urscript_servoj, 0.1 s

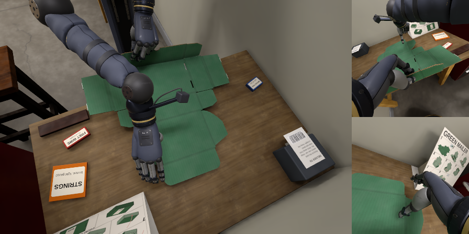R joints 48 0 -38 46 -5 -53 60, 743 -91 85, 18 9 -98, 93 -33 14, 96, tips 15 -12 123, 21 106 124, 4 107 125, -13 107 122, -28 103 103. L joints 7 13 -51 121 -7 -74 61, 395 -48 125, 5 -39 -92, -100 2 -6, 0, tips 16 -38 123, 24 -49 125, 6 -50 124, -10 -41 57, -21 -40 52. Torso joints 803. Base. Camera 844 -111 631, -35 19 -92, 39 92 5
servoj([0.8315, 0.0056, -0.6613, 0.8052, -0.0903, -0.9198, 1.0433]) # right
rq_move(0) # right
set_thumb([0.015, -0.012, 0.123]) # right
set_index([0.021, 0.106, 0.124]) # right
set_middle([0.004, 0.107, 0.125]) # right
set_ring([-0.013, 0.107, 0.122]) # right
set_little([-0.028, 0.103, 0.103]) # right
servoj([0.1187, 0.2296, -0.8926, 2.1121, -0.1272, -1.2919, 1.0731]) # left
rq_move(255) # left
set_thumb([0.016, -0.038, 0.123]) # left
set_index([0.024, -0.049, 0.125]) # left
set_middle([0.006, -0.050, 0.124]) # left
set_ring([-0.010, -0.041, 0.057]) # left
set_little([-0.021, -0.040, 0.052]) # left
set_torso([0.803])
set_base([0.000, 0.000, 0.0000])

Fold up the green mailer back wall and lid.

servoj([0.8315, 0.0063, -0.6611, 0.8078, -0.0892, -0.9220, 1.0422]) # right
set_little([-0.028, 0.104, 0.102]) # right
servoj([0.1145, 0.2255, -0.8926, 2.1394, -0.1210, -1.3105, 1.0790]) # left
set_thumb([0.020, -0.069, 0.107]) # left
set_index([0.018, -0.033, 0.115]) # left
set_middle([0.005, -0.035, 0.115]) # left
set_little([-0.021, -0.041, 0.052]) # left
set_base([0.000, 0.000, -0.0002])
